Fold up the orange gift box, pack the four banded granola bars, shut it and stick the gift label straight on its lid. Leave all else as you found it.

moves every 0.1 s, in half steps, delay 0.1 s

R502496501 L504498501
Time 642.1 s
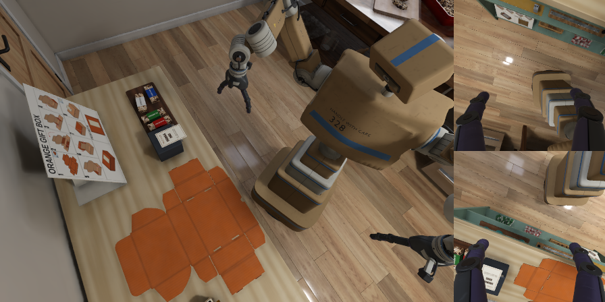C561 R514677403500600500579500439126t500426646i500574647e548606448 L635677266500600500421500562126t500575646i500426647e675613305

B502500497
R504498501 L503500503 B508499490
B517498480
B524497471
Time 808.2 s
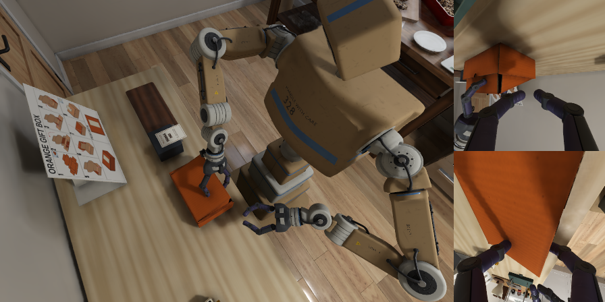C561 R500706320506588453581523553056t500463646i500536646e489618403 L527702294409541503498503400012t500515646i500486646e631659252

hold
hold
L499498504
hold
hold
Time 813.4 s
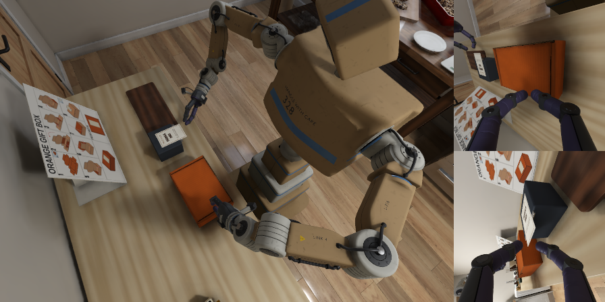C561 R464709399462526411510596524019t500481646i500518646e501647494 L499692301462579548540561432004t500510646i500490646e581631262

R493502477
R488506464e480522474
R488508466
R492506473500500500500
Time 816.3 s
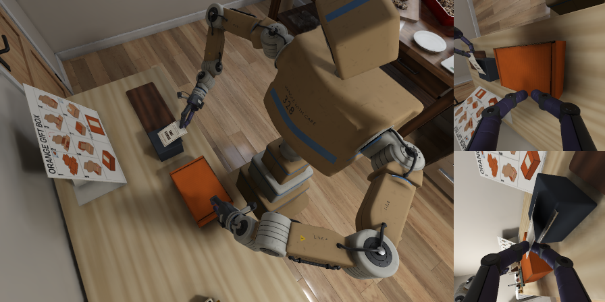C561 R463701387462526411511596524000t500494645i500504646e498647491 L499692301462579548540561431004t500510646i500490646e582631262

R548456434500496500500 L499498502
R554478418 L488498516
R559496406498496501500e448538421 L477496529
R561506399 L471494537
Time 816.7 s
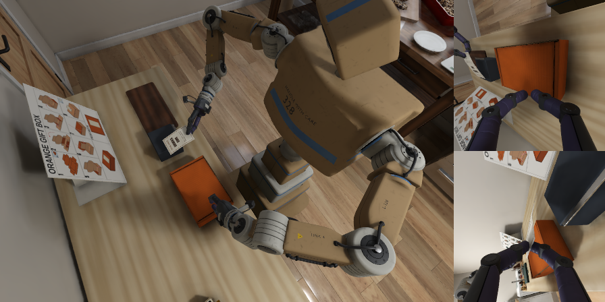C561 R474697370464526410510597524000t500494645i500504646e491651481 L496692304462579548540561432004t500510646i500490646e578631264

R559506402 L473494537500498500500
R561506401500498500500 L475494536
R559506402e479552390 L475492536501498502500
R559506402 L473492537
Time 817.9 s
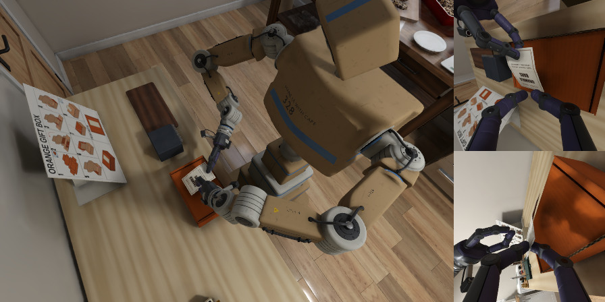C561 R492700336468530410514595527000t500494645i500504646e483667446 L485692318461579548541561432004t500510646i500490646e568631274

R498508499521500471500 L492512523500498500500
R498508501521500471500 L493514525
R498512501521500471500e479428479 L494518523
R498516499520500474500e485438471 L495520518
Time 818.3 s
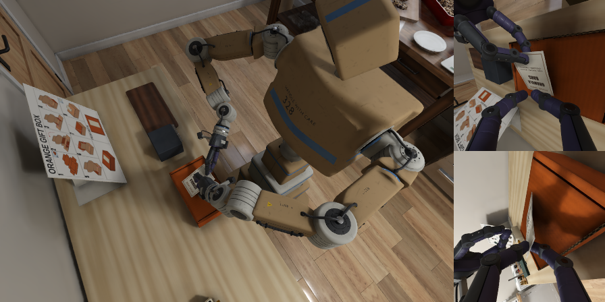C561 R491703336476548416532586540000t500494645i500504646e478653444 L483696323461579547541561433004t500510646i500490646e565633278

R498518499520500474500e490452474 L498520515
R500516500520498474500 L499522511
R499508498521498473500 L500522508
R499504498523500471500 L502524506
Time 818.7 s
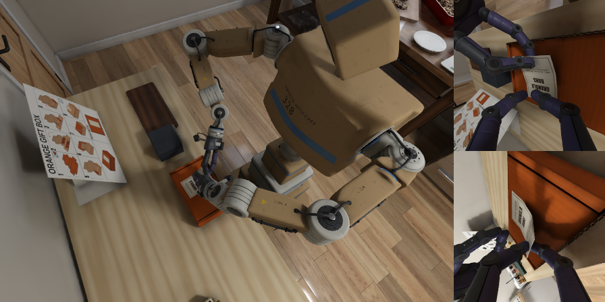C561 R491707336488563423547572551000t500494645i500504646e477644439 L482701325461579547541561433004t500510646i500490646e563637280

R499500496521500471500 L502522501
R499498498518500476500 L504524499
R500496500511500487500 L504524501
R502496501 L504526501
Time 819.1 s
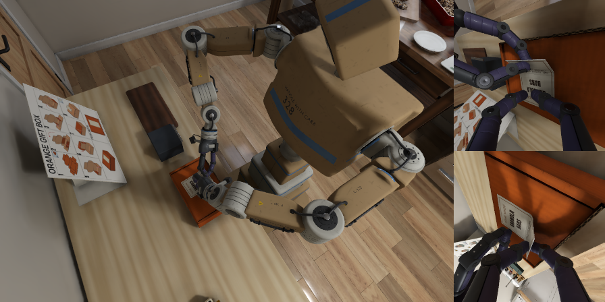C561 R490707336499572431558557558000t500494645i500504646e477639435 L482707325461579547541561433004t500510646i500490646e563640280

R502496501502500499500 L504524501
L504520501
R504498499 L504516501
Rt500512494i500481490 Lt500506503
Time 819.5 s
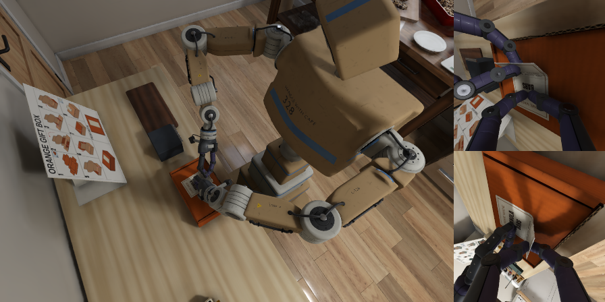C561 R490707336499573432559556559000t500494645i500504646e477638435 L482710325460579547541561433000t500504643i500490647e563643281

Rt500503499i500495498 L503506503t500509505
Rt500498500i500501500 Lt500511505
Rt500496500i500504500 Lt500512506
Rt500494500i500508500 Lt500513506
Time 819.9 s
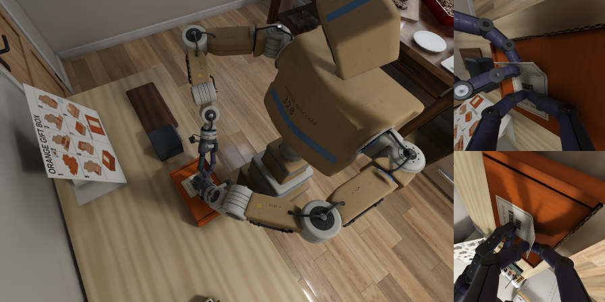C561 R490707336499573432559556559000t500491645i500506646e477638434 L482710325460579547541561433000t500504643i500489647e563643281

Rt500494500i500509500 Lt500515506
Rt500497501i500509501 Lt500516506
Rt500499501i500506501 Lt500517507
Ri500504501 Lt500518507
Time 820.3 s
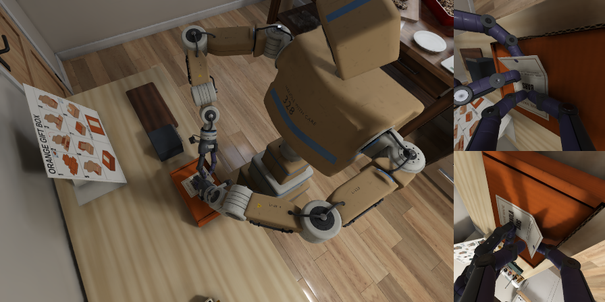C561 R490707335499573432559556559013t500486646i500515646e477639434 L482710325460578548541562433000t500505643i500489647e563642281

Lt500519507
R502496501t500499500 Lt500520507
Ri500501500 Lt500520507
Lt500521507
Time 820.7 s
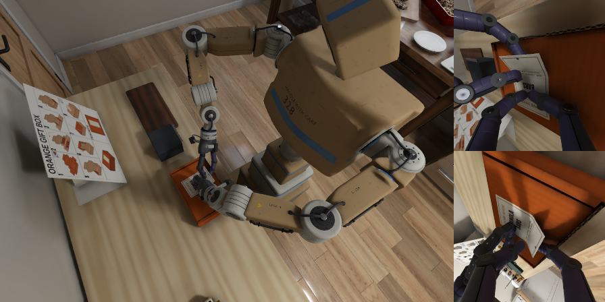C561 R490707335499573432558556559015t500485646i500517647e477639434 L482710325460578548541562433000t500506644i500490647e563642281

Ri500499500 Lt500522507
Lt500523507
Lt500524507
Ri500499500 Lt500524507
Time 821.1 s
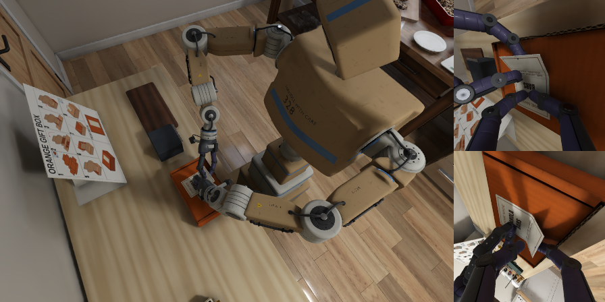C561 R490707336499573432558556559014t500485646i500516647e477639434 L482710325460578548541562433001t500507645i500490647e563642281

Ri500499499 Lt500524507
Ri500498499
Lt500524506
hold
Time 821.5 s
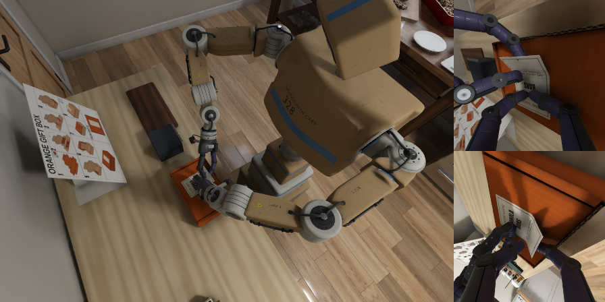C561 R490707335499573432559556559013t500485646i500515646e477639434 L482709325460578548541562433001t500508645i500490647e563642281

Lt500524506
Ri500499500 Lt500524507
hold
hold
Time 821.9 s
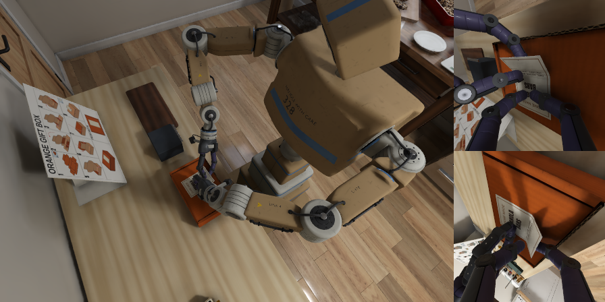C561 R490707336499573432559556559012t500485646i500514646e477639434 L481709326460578548541562433002t500508644i500490647e563642281

hold
hold
R501498502
hold
hold
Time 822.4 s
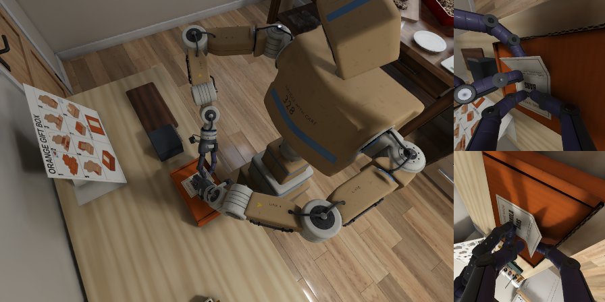C561 R490707336499573432559556559012t500485646i500514647e477639434 L481709326460578548541562433002t500509645i500490647e563642281

L506518498
L506520498
hold
hold
hold
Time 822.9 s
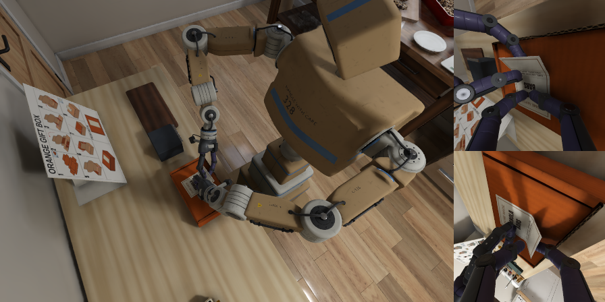C561 R490707336499573432559556559012t500485646i500514646e477639435 L482710325460578548541562433001t500508644i500490647e563642281

hold
Ri500501500 Lt500525507
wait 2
Lt500526507
Ri500499500
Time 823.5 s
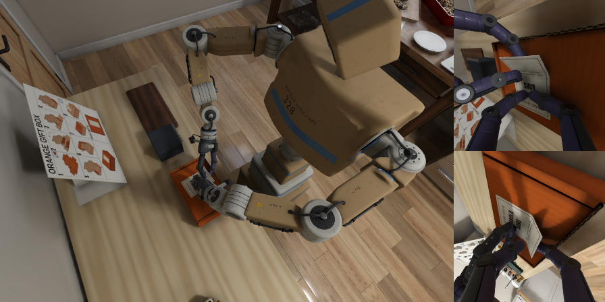C561 R490707336499573432559556559013t500485646i500515647e477639434 L482710325460578548541562433001t500508644i500490647e563642281

hold
Lt500526508
hold
Lt500527508
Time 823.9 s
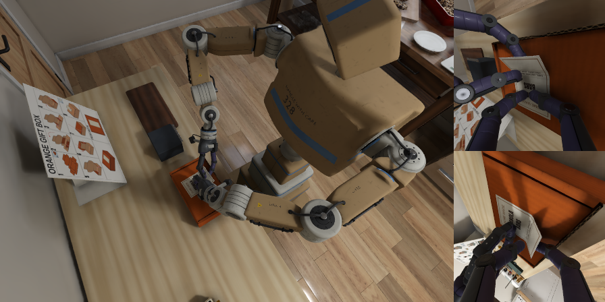C561 R490707336499573432559556559013t500485646i500514647e477639435 L482710325460578548541562433001t500507644i500490647e563642281

hold
hold
R505498503 Lt500527507
R508498506
R510498507
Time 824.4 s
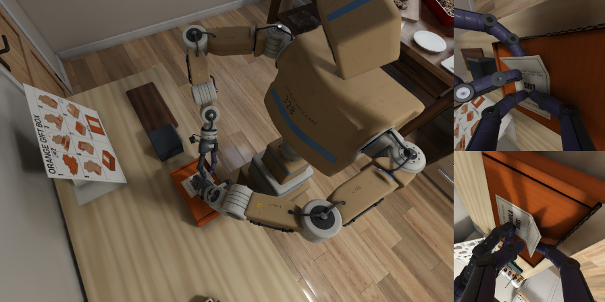C561 R491707336499573432558556559013t500485646i500514647e477639435 L482710325460578548541562433001t500508644i500490647e563642281

R510498505
R507498504
hold
Lt500528507
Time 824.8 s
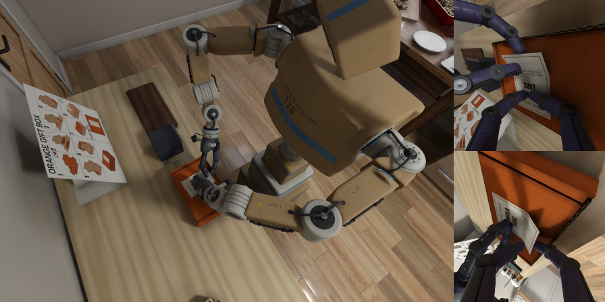C561 R492707337499573432559556559013t500485646i500514647e477639435 L482710325460578548541562433001t500508644i500490647e563642281

hold
R502496501
R511494509
R519492522
R521488531501498504500
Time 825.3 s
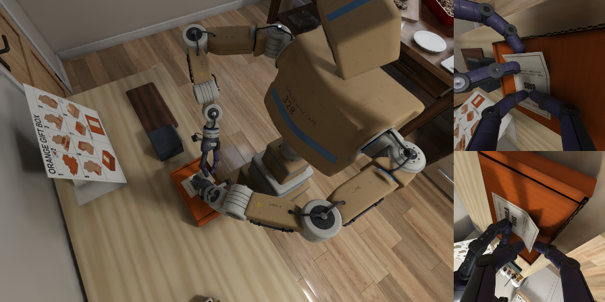C561 R494707339499573432559556559013t500485646i500514647e477638437 L481710325460578548541562433001t500508644i500490647e563642281

R513482538504494507500t500495500i500506500
R495472547509488516500t500483500i500518500
R477460559513482525500t500478500i500523500
R469456565515478529500e506442544
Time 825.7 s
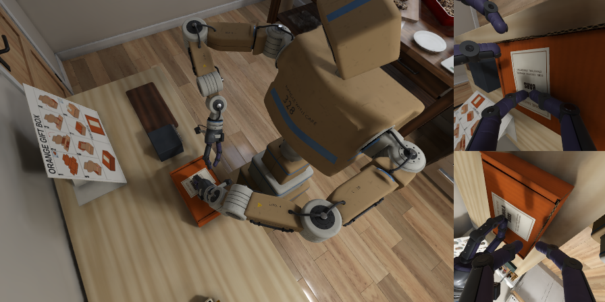C561 R494702348496576435549558564034t500474646i500524647e477632444 L481710325460578548541562433002t500508644i500490647e563642281

R465454566516478529500 Lt500528507
R466454564516478529500
R467456559515480529500
R481474537509488518500
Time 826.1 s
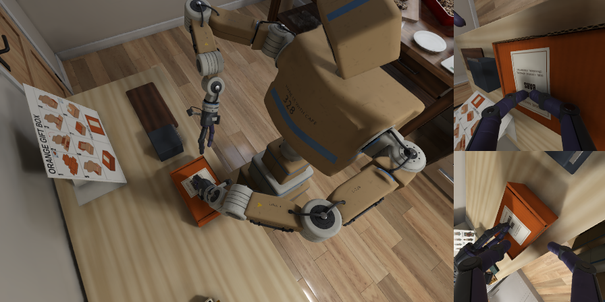C561 R486693362489581442525559577059t500462646i500538647e479621455 L481710326460578548541562433002t500508644i500490647e563642281

R495490512
R500496500502498501500 Lt500528507
hold
hold
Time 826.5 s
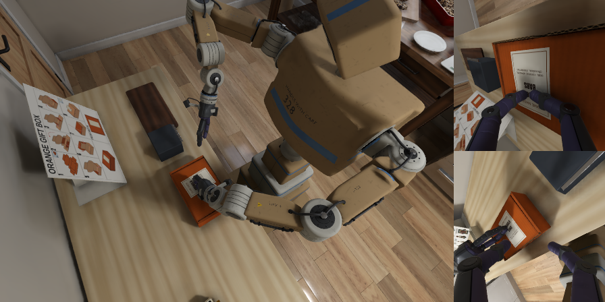C561 R485691366487582444519557580059t500462646i500538647e480620456 L481710326460578548541562433002t500508644i500490647e563642281

L506500498
L502484499
L483480499498502499500
L466484497499504498500
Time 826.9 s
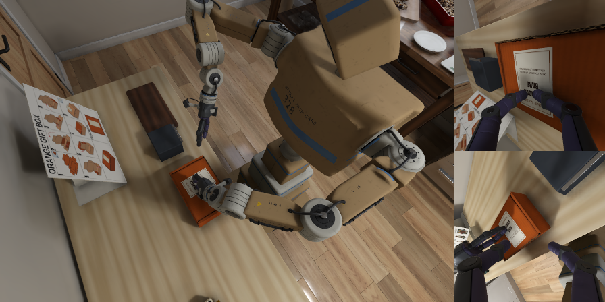C561 R484691366487582444519557580059t500462646i500538647e480620455 L481707326461579548541562433012t500519648i500490647e561640283

L466500497t500512502
L479518498499500502500t500505501
L491530498499500502500t500502501
L498536501t500502501
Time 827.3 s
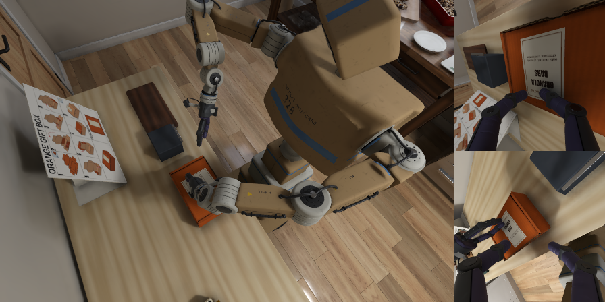C561 R485691366487582444519557580059t500462646i500538647e480620455 L474707325462579548540561432013t500520648i500490647e557639292

L501530504t500505502
Lt500509504
hold
hold
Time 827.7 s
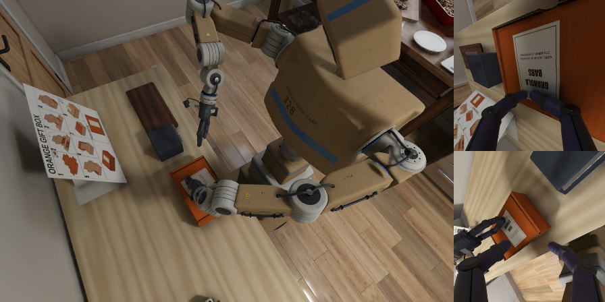C561 R485691365487582444519557580059t500462646i500538647e480620455 L474710325462579548540561432001t500508644i500490647e556641293

Lt500514506
Lt500515506
hold
L504508507t500516507
L504490507
L509476510
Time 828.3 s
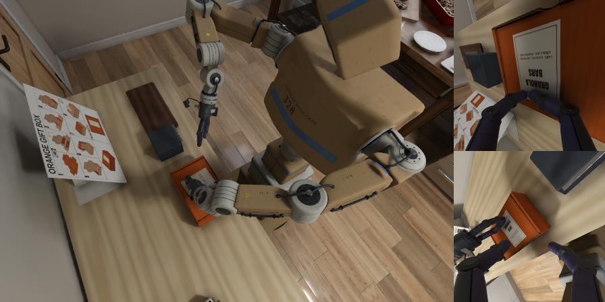C561 R485691366487582444519557580059t500462646i500538647e480620455 L474709325461579548540561432002t500508645i500490647e556640293

L531476522t500513504
L557480534t500508502e532496437
L575488543t500501500e540504437
L575496545t500491497
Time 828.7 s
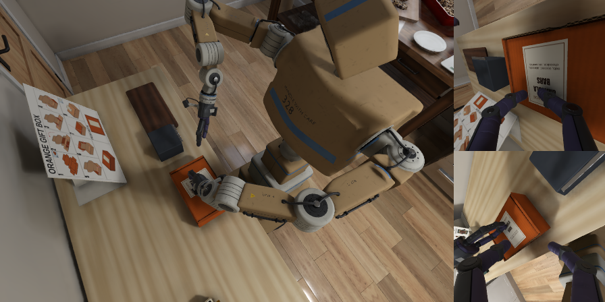C561 R484691366487582444519557580059t500462646i500538647e480620455 L481705330461579548540561431016t500523651i500490647e563639281

L553510533t500489496
L523520516
L510528505t500496498
L504526501
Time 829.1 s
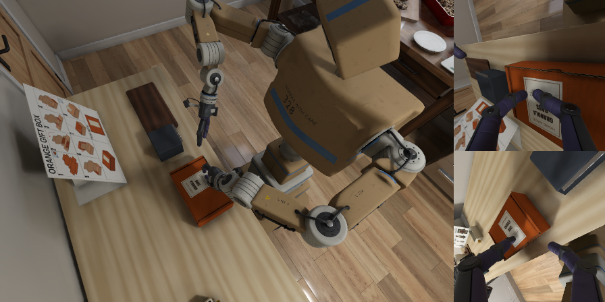C561 R484691366487582444519557580059t500462646i500538647e480620456 L490708336461579548540561432006t500512647i500490647e565643278

L504516501
L504508501
Lt500507503
Lt500508504
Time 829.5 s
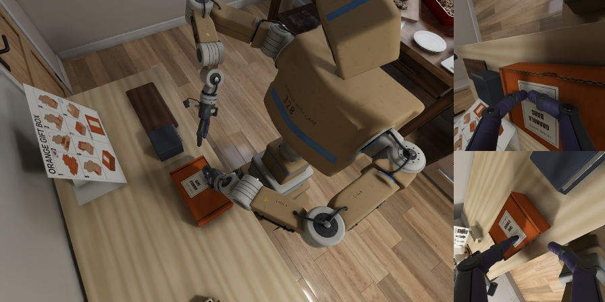C561 R485691366487582444519557580059t500462646i500538647e480620455 L490711336461579548540561432000t500505644i500490647e566644278

Lt500509505
Lt500511505
Lt500512505
Lt500513505
Lt500514505
Lt500515505
L504500501t500515506
L510468493493500498500t500516506
L518434482486500496500t500522505i500494500
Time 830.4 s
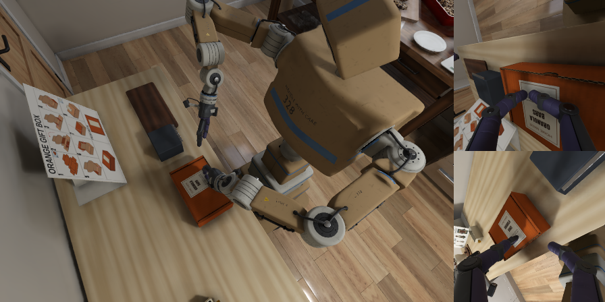C561 R484691366487582444519557580059t500462646i500538647e480620456 L490710336462579548540561432003t500509646i500490647e565642277

L529422465484498494500t500526500i500482500
L543434446486498494500t500520497i500473500
L552448433486498494500t500510497e533448463
L554460428486500494500t500502498e536456467
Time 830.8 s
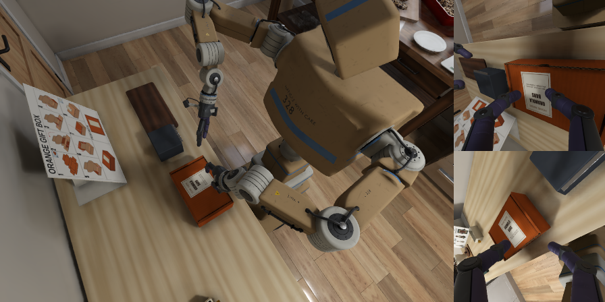C561 R484691366487582444519557580059t500462646i500538647e480620456 L497696326464585538543551426053t500539647i500470647e570630271

L554464426486500494500t500499499e537460471
L556462426486500494500
L558462425486498494500
L553464431486498494500
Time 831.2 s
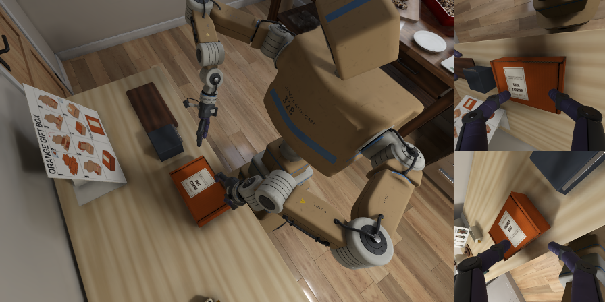C561 R484691366487582444519557580059t500462646i500538647e480620456 L508688310467590529545542421060t500539646i500462647e580622264

L534478459
L515492485
hold
hold
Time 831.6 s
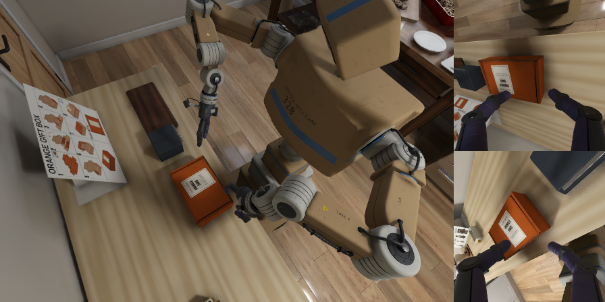C561 R485691366487582444519557580059t500462646i500538647e480620456 L513685303468592524547537420060t500539646i500462647e584620262

hold
hold
hold
hold
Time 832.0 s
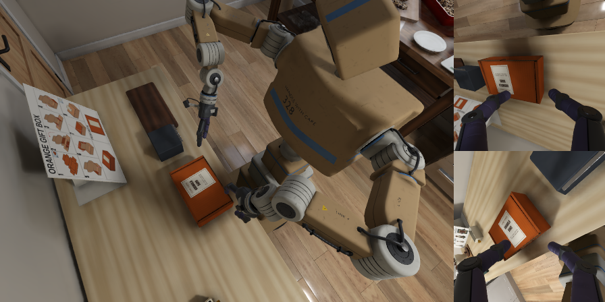C561 R485691366487582444519557580059t500462646i500538647e480620456 L513685303469592524547537420060t500539646i500462647e583620262

hold
hold
hold
hold
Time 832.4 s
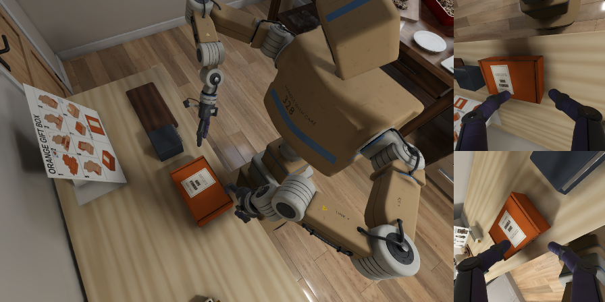C561 R484691366487582444519557580059t500462646i500538647e480620456 L513685303469592524547537420060t500539646i500462647e583620262

hold
hold
hold
hold
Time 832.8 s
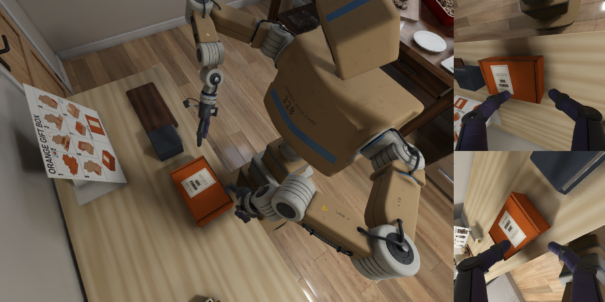C561 R484691366487582444519557580059t500462646i500538647e480620456 L513685303469592524547537420060t500539646i500462647e583620262

done
